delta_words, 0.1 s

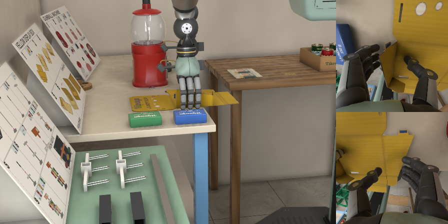R 57 414 1631, -1 99 -12, -19 12 97, 46, tips 0 -33 145, 23 31 146, 0 31 146, -23 31 146. L 49 439 1442, 1 100 -8, -14 8 99, 55, tips 0 37 144, 23 -36 147, 0 -36 147, -23 -36 147. Base. Camera 460, -1 31 95, 100 3 0

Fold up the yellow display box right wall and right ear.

R right 21 up 5 away 13 tipnear 9 ccw 2 tipright 1 close 2t500503500i500498500m500498500r500498500 L down 5 near 2 tipnear 1 open 1t500501501i500500500m500500500r500500500 B500500500
